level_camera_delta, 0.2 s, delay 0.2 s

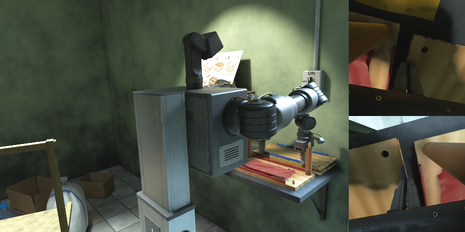R 624 510 1197, 0 100 0, -79 0 -61, 4. L 478 510 1385, 0 100 0, 79 0 61, 4. Base. Camera 1368, -1 19 98, 100 6 0

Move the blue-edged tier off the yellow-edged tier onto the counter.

R498488499500500500496 L499488499500500500496 B500500500
